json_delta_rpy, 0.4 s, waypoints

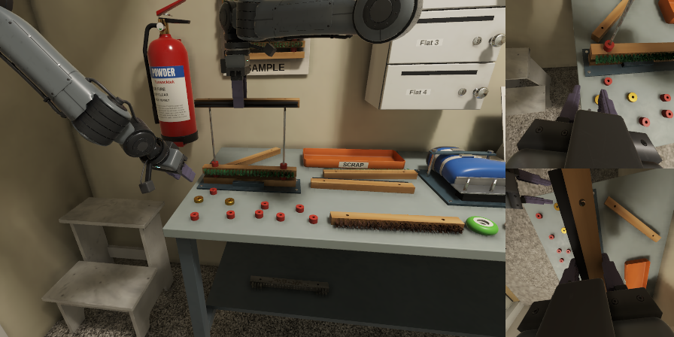R 225 4 270, 0 0 -100, 100 0 0, 44. L 121 157 83, 65 -17 -74, -26 -97 0, 36. Base. Camera -514 -140 402, 90 14 -41, 14 -99 -3

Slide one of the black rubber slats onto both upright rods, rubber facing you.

{"right": {"position": {"x": 1.7, "y": -1.3, "z": -11.9}, "rotation": {"roll": 1.8, "pitch": 2.0, "yaw": 0.0}, "grip": 0.30}, "left": {"position": {"x": 0.0, "y": -0.1, "z": 0.0}, "rotation": {"roll": -0.1, "pitch": 0.4, "yaw": 0.4}}, "base": {"forward": 0.6, "left": -0.4, "turn_left": 0.0}}
